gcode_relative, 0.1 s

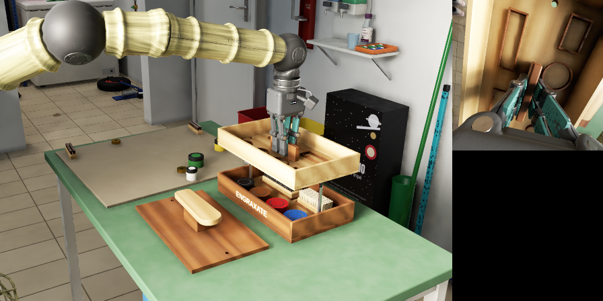R 913 -499 164, 0 -1 -100, -99 -13 0, 14. Camera 291 -1533 633, 38 85 -37, 91 -41 0

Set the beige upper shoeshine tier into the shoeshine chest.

G91 G1 X-0.2 Y0.2 Z-3.2 A0.0 B0.0 C0.0 S0.3
